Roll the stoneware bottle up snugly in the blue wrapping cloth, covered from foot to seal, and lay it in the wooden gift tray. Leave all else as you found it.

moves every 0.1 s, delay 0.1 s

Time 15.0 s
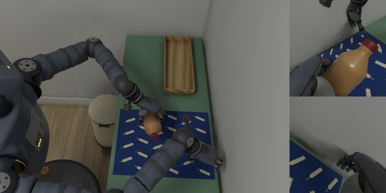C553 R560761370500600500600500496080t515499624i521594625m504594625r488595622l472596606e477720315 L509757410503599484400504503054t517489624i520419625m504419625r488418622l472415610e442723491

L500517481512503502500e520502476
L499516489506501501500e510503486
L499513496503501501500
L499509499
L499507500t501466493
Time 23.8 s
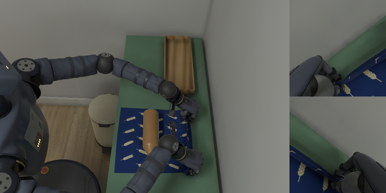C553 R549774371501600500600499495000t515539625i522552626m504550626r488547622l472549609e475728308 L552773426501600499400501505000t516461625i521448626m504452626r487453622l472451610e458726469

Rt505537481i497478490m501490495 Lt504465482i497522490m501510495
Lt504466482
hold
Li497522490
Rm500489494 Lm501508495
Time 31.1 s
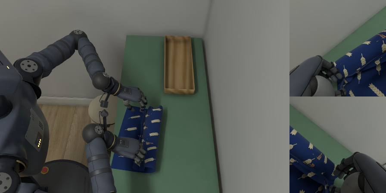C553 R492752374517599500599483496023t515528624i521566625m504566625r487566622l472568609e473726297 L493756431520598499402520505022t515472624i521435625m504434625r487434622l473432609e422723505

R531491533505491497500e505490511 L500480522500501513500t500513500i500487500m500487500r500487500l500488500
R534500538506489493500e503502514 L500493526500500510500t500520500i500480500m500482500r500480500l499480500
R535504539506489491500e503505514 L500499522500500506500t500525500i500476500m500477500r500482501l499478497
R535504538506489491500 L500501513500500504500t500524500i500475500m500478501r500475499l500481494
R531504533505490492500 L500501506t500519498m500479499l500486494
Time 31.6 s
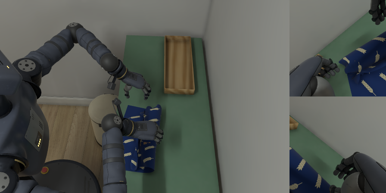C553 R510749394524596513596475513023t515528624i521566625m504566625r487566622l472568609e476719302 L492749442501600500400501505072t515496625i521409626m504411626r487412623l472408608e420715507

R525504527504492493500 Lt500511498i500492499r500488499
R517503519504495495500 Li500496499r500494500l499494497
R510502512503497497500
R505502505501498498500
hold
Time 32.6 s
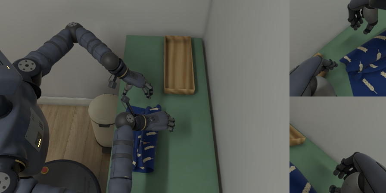C553 R521751405530593522591465522023t515528624i521566625m504566625r487566622l472568609e476722309 L492749443500600500400500505096t515512623i521395625m504394625r487393622l471395602e419715508

Rt539524492i502537497m500519504r499512502l499505500
Rt548542477i504560485m500551500r497542499l495516499
Rt533555462i504557476m500574480r496558490l490539489
Rt501555457i503537476m500556478r497555478l490542483
Ri502516486l494530482
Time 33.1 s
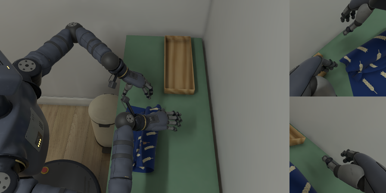C553 R521751405530593522591465522039t571578594i525632608m504633619r484618618l464598604e476722309 L492749443500600500400500505096t515512623i521395625m504394625r487393622l471395602e419715508

Rt488515489i501508492m500510491l498513489
Rt493503499m500507493r499507493l499506494
Rt497501500m500506495l499505494
Rr500504497
hold
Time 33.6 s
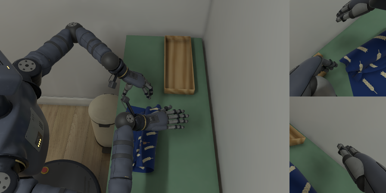C553 R521751405530593522591465522030t556604574i527644597m504654602r482643599l460621586e476722309 L492749443500600500400500505096t515512623i521395625m504394625r487393622l471395602e419715508

Rm500501498r500501499
hold
Rr500501499l500500501
Rm500501498
hold
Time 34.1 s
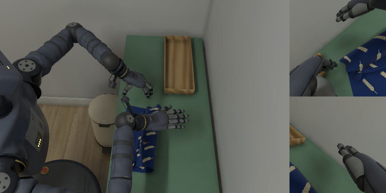C553 R521751405530593522591465522029t556604574i527644597m504652604r482645597l460623585e476722309 L492749443500600500400500505096t515512623i521395625m504394625r487393622l471395602e419715508

R500500500
R500504500
R500510500l500500499
R500519500e498508499
R500527500e497511499
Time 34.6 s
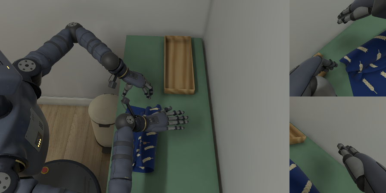C553 R521754406530593522591465522028t556604574i527644597m504651606r482645597l460622585e476723309 L492749443500600500400500505096t515512623i521395625m504394625r487393622l471395602e419715508

R500532499e496515500
R500534499e495518500
R500528499l500500501e495516500
R499521500e496511501
R499515501e497508501
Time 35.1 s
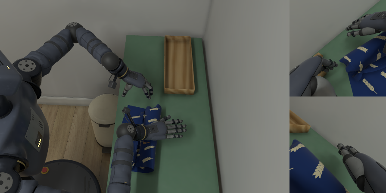C553 R521770405530593522591465522028t556604574i527644597m504651606r482645597l460623585e474731308 L492749443500600500400500505096t515512623i521395625m504394625r487393622l471395602e419715508

R499512501e498507501
R499510501e499504501
R499507501l500500499
R499503500501501500500
R499501500
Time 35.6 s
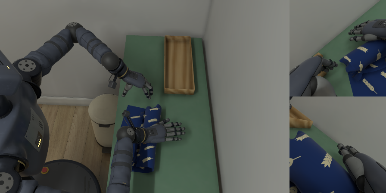C553 R520776406530593522591465522028t556604574i527644597m504651606r482645597l460622585e473734309 L492749443500600500400500505096t515512623i521395625m504394625r487393622l471395602e419715508

R500500500500500500500
R500500500
Rl500500501
hold
hold
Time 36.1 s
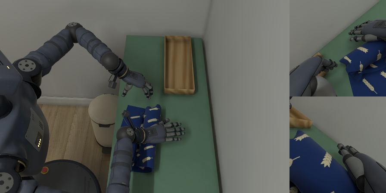C553 R520776406530593522591465521028t556604574i527644597m504651606r482645597l460623585e473734309 L492749443500600500400500505096t515512623i521395625m504394625r487393622l471395602e419715508

R500501500
R499503500
R499504500l500500499
R499504500
R497504500500500499500
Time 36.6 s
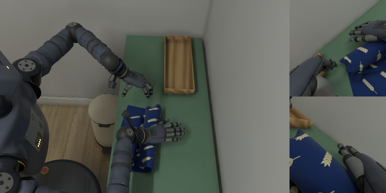C553 R520776406530593522591465521028t556604574i527644597m504651606r482645597l460622585e473735309 L492749443500600500400500505096t515512623i521395625m504394625r487393622l471395602e419715508

R493504500t500500501
R486504500499500498500
R479503501499500497500l500500501
R473503501500500496500t501499500
R471503501500500496500t500499500
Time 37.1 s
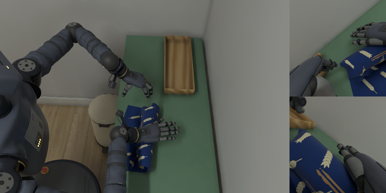C553 R513775406533592522590463521028t556604575i527644597m504651606r482645597l460623585e472736309 L492749443500600500400500505096t515512623i521395625m504394625r487393622l471395602e419715508

R469503501499500496500t500500501 L500500500
R469504501499500496500
R468504501500500496500l500500499
R468505501499500496500t499501500
R468504501499500497500
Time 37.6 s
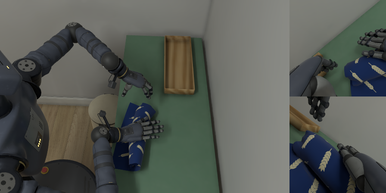C553 R497775407539589522588456521028t556604574i527644597m504651606r482645597l460622586e469742311 L492749443500600500400500505096t515512623i521395625m504394625r487393622l471395602e419715508

R469503501499500497500
R469504501499500497500
R468505502499500497500
R469504502499500497500t498500502
R470503501500500497500
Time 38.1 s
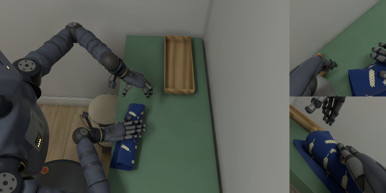C553 R480776408545587521585451521029t556604574i527644597m504652604r482645597l460622585e466749316 L492749443500600500400500505096t515512623i521395625m504394625r487393622l471395602e419715508

R472505501500500497500t500500501m501502498
R476506501499500498500t501500500m500502497
R484504500t501500499m499501498l500501500
R490504500500500500500i500499501m499500499l500499502
R495505500t499500500m499499500l500499502
